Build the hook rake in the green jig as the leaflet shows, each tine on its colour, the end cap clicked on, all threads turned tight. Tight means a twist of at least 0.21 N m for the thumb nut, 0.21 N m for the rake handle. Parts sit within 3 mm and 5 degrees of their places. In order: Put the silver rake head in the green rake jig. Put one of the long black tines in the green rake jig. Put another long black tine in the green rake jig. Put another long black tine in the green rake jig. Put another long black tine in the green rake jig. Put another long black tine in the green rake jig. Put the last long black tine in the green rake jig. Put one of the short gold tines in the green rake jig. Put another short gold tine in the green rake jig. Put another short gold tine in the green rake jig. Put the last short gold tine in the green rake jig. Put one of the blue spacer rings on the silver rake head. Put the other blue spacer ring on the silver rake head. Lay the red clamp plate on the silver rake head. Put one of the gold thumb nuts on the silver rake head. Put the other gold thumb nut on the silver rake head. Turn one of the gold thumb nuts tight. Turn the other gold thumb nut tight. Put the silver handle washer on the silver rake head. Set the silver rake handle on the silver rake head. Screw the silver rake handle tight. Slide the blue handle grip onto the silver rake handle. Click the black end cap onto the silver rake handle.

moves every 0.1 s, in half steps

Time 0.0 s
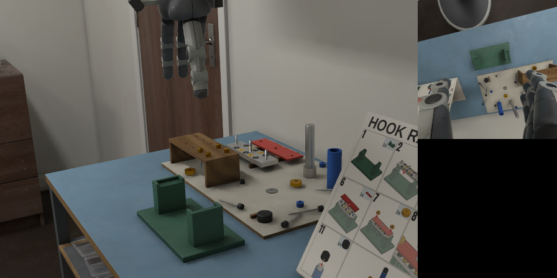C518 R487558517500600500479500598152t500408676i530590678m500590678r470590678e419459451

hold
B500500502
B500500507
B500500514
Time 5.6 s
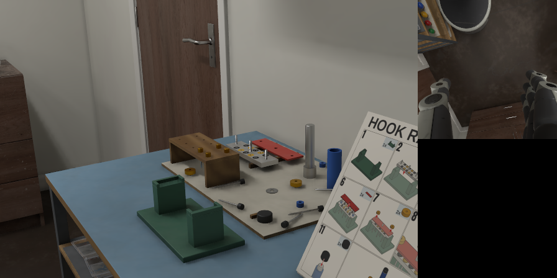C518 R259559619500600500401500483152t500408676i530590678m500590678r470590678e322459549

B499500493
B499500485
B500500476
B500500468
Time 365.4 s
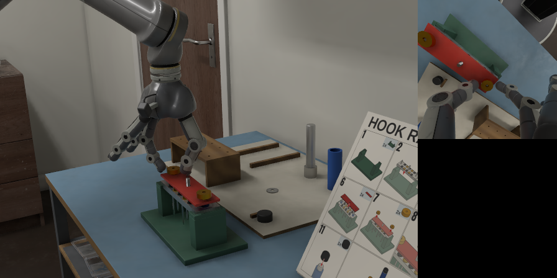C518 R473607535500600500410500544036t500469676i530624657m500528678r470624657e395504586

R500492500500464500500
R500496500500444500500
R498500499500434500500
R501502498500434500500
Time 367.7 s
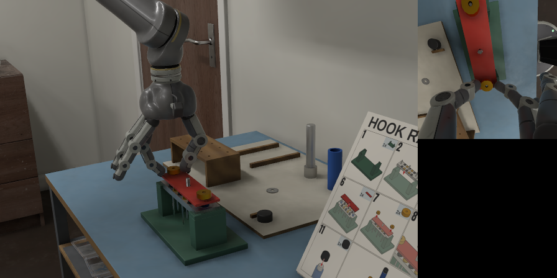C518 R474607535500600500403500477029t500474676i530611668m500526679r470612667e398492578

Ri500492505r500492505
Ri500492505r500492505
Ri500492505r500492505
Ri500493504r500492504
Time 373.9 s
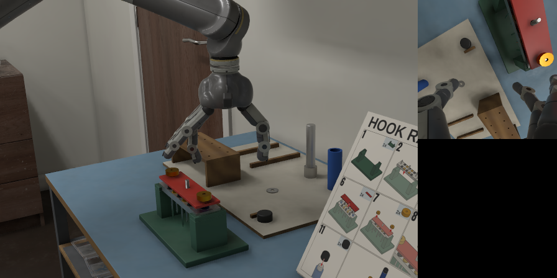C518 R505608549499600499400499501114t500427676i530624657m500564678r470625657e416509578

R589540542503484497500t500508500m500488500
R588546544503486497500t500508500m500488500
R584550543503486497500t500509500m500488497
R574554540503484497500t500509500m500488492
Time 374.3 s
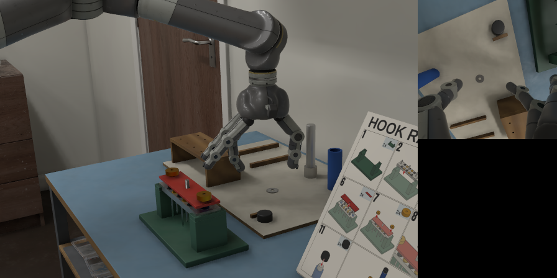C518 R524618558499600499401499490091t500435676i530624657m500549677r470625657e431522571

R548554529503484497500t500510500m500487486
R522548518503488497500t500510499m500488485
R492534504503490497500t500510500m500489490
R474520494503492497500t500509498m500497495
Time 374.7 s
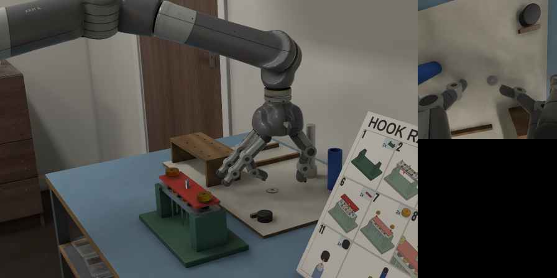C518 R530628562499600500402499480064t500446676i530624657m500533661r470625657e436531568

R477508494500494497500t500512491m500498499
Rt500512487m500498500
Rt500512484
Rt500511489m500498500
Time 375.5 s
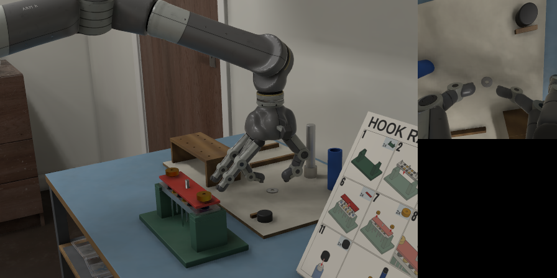C518 R527629561500600499403500478040t500464662i530624657m500527659r470624658e433529570

Rt500503496
Rt500503498
hold
Rt500502500
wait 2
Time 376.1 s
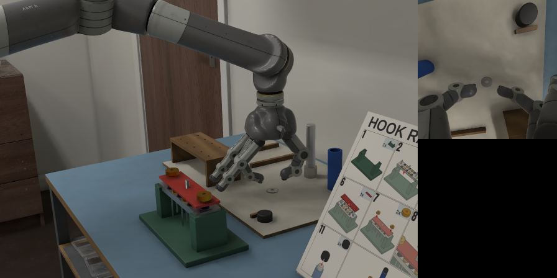C518 R527629561500600499403500478039t500467658i530625656m500529660r470625657e433529570

R501512498t500501500
R501530498502502501500e507524498
R500534500
R500526500
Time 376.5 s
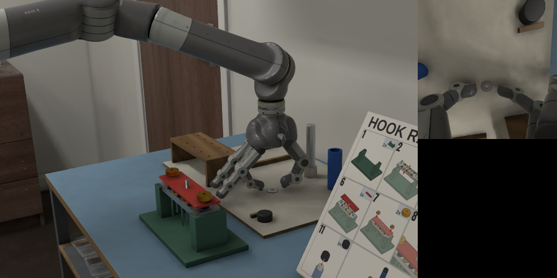C518 R527634561499600500402499479038t500468658i530625656m500529660r470625657e434533570

R498514499
hold
hold
Rt500505500m500496500
hold
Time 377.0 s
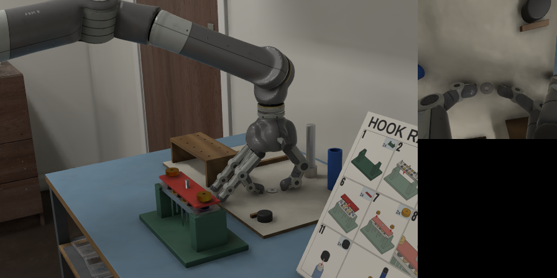C518 R527636561500600500402500478035t500470658i530625656m500528659r470625657e434533570

hold
Rm500496501
Rt500502501m500496501
Rt500502501m500496501
Rt500503500m500495500
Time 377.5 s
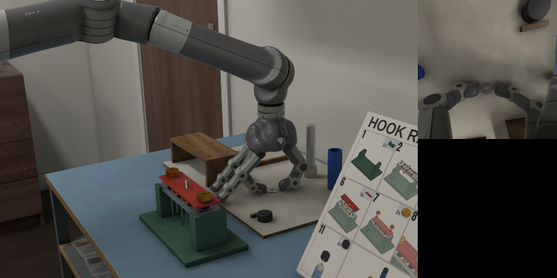C518 R527636561500600500402500478026t500473658i530625656m500523660r470625657e434533570

R499504502t500504500m500495500
Rt500504500m500495500
Rt500504500m500495500
Rt500499500i500499501m500499500
Rt500501499i500496503m500496498r500496504
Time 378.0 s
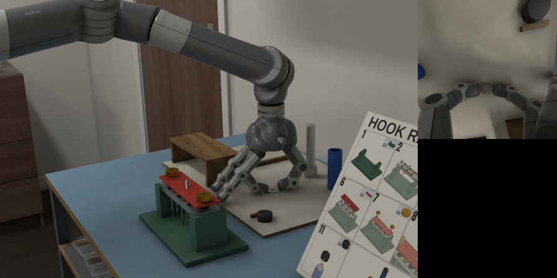C518 R527635561500600500402500478020t500475658i530625657m500519660r470625657e434533570

Rt500502498i500493506m500495497r500493506
Rt500503499i500493506r500493506
Ri500492506m500495498r500492506
Ri500492506r500492506
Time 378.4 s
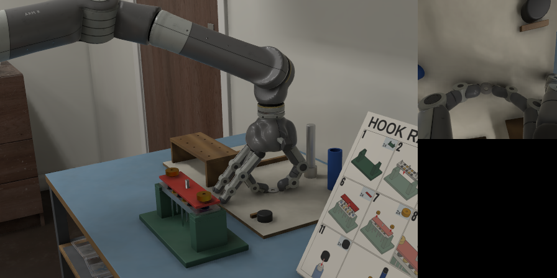C518 R527636561500600500402500478020t500475658i530620661m500518660r470620661e435534570

hold
R500502500i500492506r500492506
R502494501
R502486501i500492505r500492506
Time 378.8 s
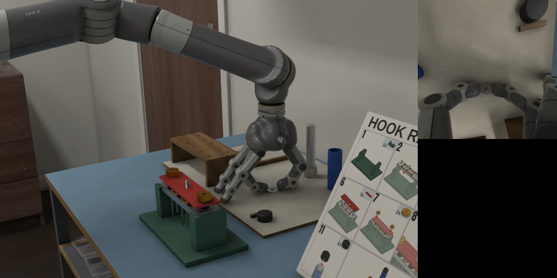C518 R527635561498600500402498478020t500475658i530614665m500518660r470614666e435533569

R502480501i500492505r500492505
R503478500i500492505
R512480502i500492505
R522480502r500496502
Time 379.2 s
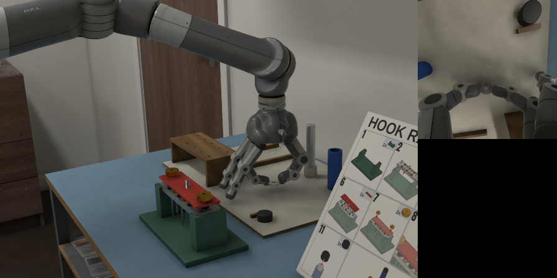C518 R527631561500600500402500478020t500475658i530606671m500518660r470606671e435531569

R526470493i500496502r500495503
R519456480
R499440463
R478432448
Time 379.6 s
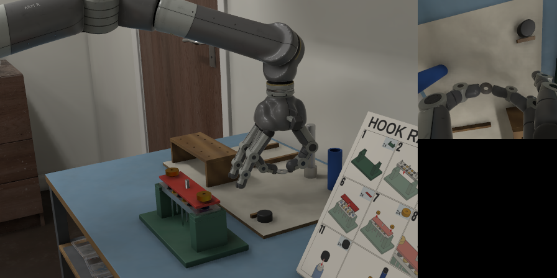C518 R532623558500600500402500478020t500475658i530600674m500518660r470602673e436526566

R460434441
R447440438
R440446438e463440511
R437450438
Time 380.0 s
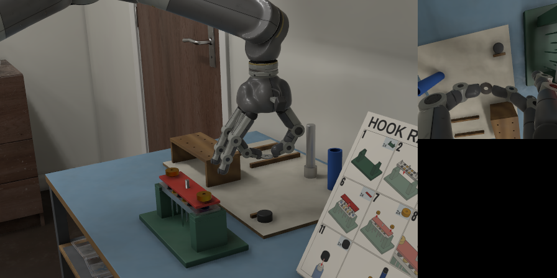C518 R521608543501600501402501478020t500475658i530600674m500518660r470601674e429511568

R434458438
R430464437
R424470438
R420480440
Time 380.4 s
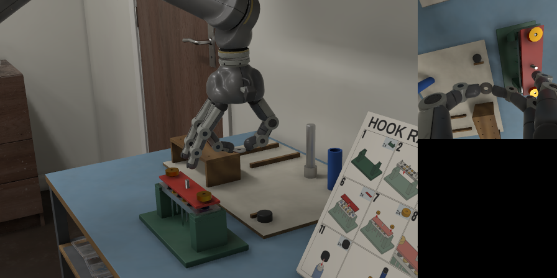C518 R505599530501600501402501478020t500475658i530600674m500518660r470601674e420498568

R416494441
R417508447
R423524455
R436534468
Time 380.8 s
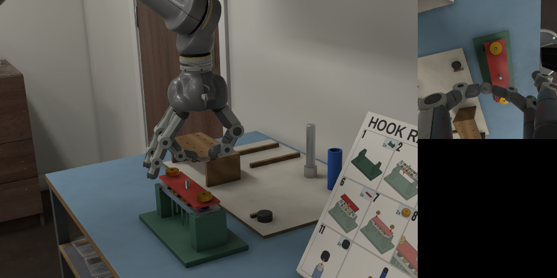C518 R487601518501600501402501478020t500475658i530600674m500518660r470601674e413490568

R458536481
R476530491
R491516495
hold
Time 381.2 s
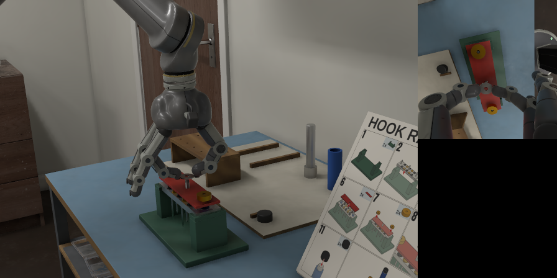C518 R481607516500600500402500478020t500475658i530600674m500518660r470601674e413491568

R500500500
hold
R500502500
R500508500
R500512500
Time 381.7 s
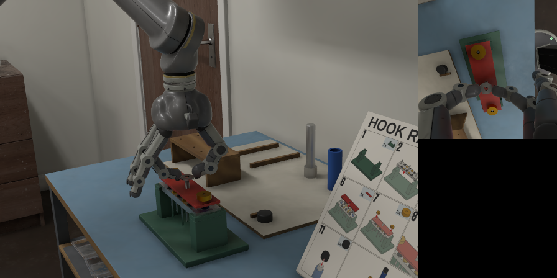C518 R481607516500600500402500478020t500475658i530600674m500518660r470601674e413491569

R500512500
R498514499
R500516500
R500516500
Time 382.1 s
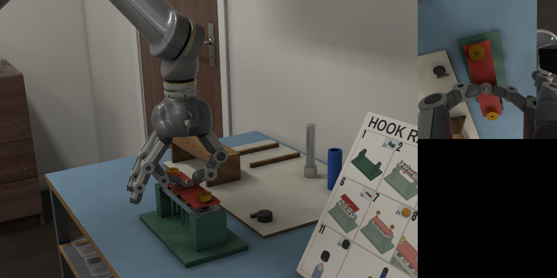C518 R481611516499600500402500478020t500475658i530600674m500518660r470601674e414493569

R500510500
hold
hold
Rm500497499
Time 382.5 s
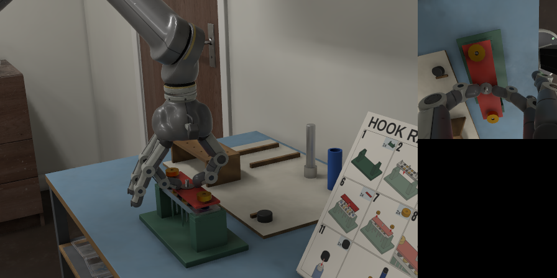C518 R481612516500600500402500478020t500475658i530600674m500518660r470601674e415494569

Rt500501500m500499500
Rt500499500m500501500
Rt500497500m500503500
Rt500495500m500504500
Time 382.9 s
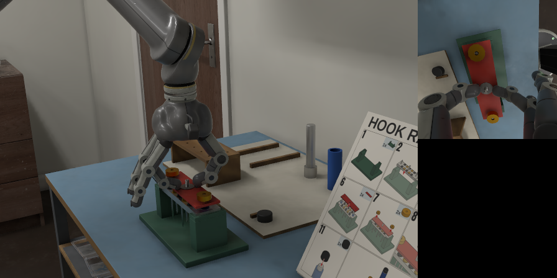C518 R481612516500600500402500478022t500474658i530600674m500520660r470601674e415494569

Rt500493500i500503498m500507500r500503498
Rt500492500i500513492m500508500r500513492
Rt500493500i500516490r500516490
Ri500518488r500516489
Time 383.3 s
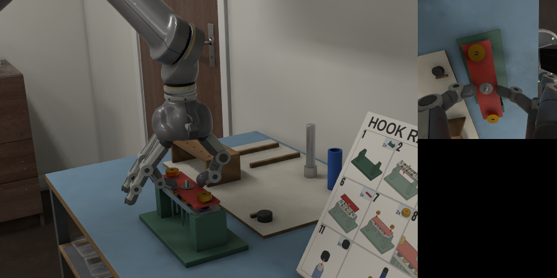C518 R481612516500600500402500478037t500467658i530613666m500527660r470614666e415494569

Rt500495501i500514489r500513489
Rt500501500
hold
Rt500503500
Rt500504500
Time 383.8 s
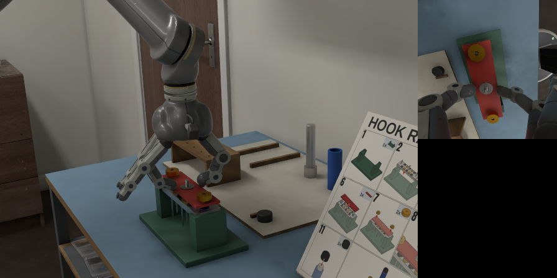C518 R481612516500600500402500478038t500466658i530624657m500528660r470619662e415494569

R500494500r500503497
R500474500
R502460501r500503497
R510466510501504498500r500503497
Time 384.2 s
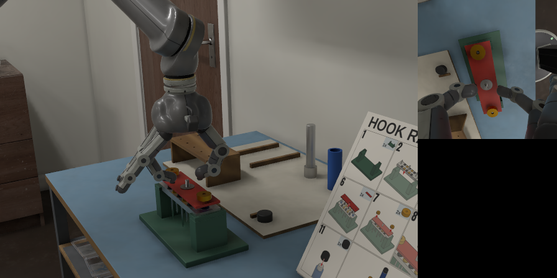C518 R481607516500600500402500479036t500469658i530624657m500528660r470618663e413491569

R523478522503508500500r500503497
R544484538506512499500
R550488543506512499500r500505496
R530494527r500506495
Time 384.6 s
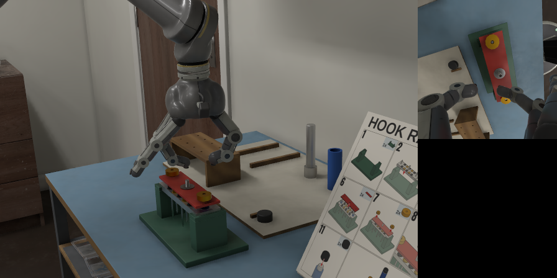C518 R489603523500600503401501486036t500469658i530624657m500528660r470616665e414492569

hold
R500500500r500505496
R500500500501500498500r500505496
Rr500505496
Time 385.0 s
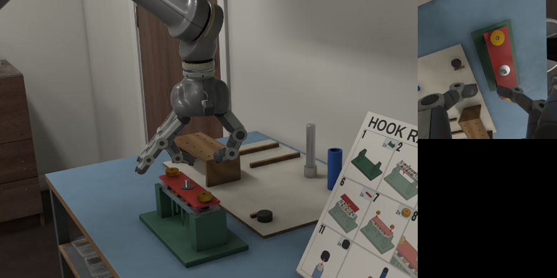C518 R490603524501600504401501487036t500469658i530624657m500528660r470621660e414493569

Rr500503497
R509498508503502500500m500499500
R538494536506508499500t500503499i500498502m500495498r500500499
R564492560507512498500t500501500i500501500m500499500r500501499
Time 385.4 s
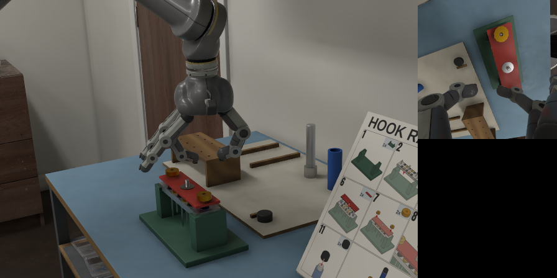C518 R492603526501600505401502489035t500469658i530624657m500528660r470624658e415494569

R575492569507514498500t500504499i500497502m500495498r500498502e524538509
R575490569508514499500t500500501i500501499m500500501r500501499
R575492569508514499500t500500501m500501501r500501499
R575494569510514498500
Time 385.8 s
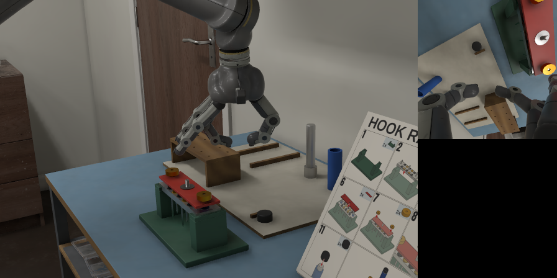C518 R511600543502599511400502501030t500471658i530624657m500525659r470623658e421502570

R575494572510514498500
R577492571510514498500
R577494571510514498500
R577496571510514498500
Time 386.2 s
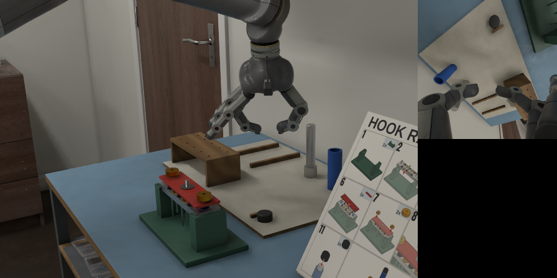C518 R525599557504599516401502510032t500471658i530625657m500526660r470625657e430511567

R577496571510514498500
R575496567510514498500
R570498563510514498500
R564500558510514498500
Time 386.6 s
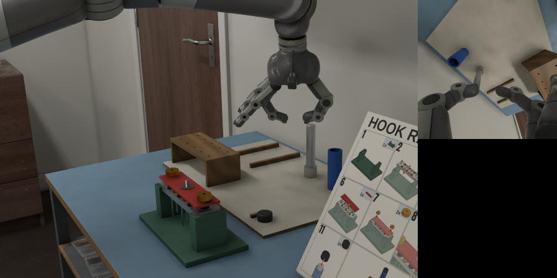C518 R542598572505598521402501521032t500471658i530625657m500526660r470625657e441522559

R551504545510512498500
R537506530510510498500
R520504516
hold
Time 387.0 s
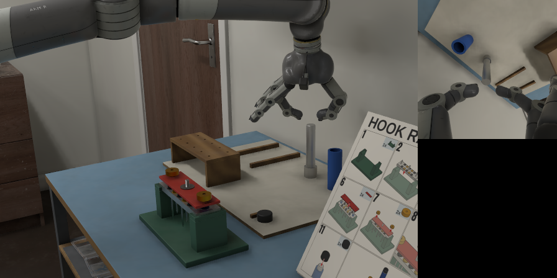C518 R552600582507596525404499530032t500471658i530625657m500526660r470625657e449529551

hold
hold
hold
hold
hold
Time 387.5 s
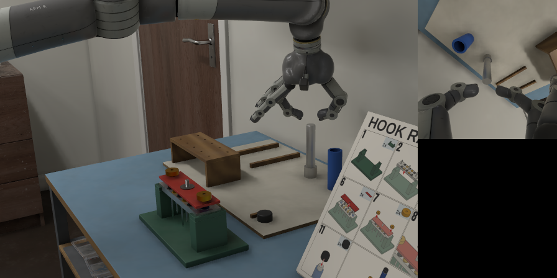C518 R552600582508596526404500530032t500471658i530625657m500526660r470625657e448529551

R501500498
hold
hold
hold
R500516500
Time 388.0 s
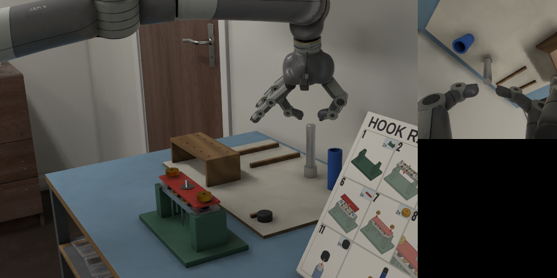C518 R552600582508596526404500530032t500471658i530625657m500526660r470625657e448529551

R500536500
R500546500
R500546500
R498544499
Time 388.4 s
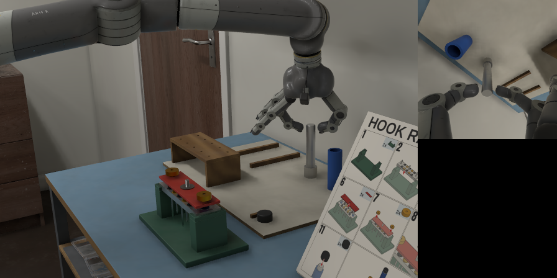C518 R552609582508596526404500530032t500471658i530625657m500526660r470625657e449533551

R500544500e499524504
R500546500e497526503
R500546500e502526501
R500542497e504522498
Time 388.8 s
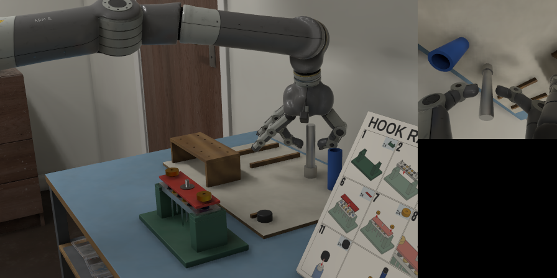C518 R552619582508596526404500530032t500471658i530625657m500526660r470625657e449539552

R500538500e503518497
R500530500e501514498
R500520500e496512502
R500510500
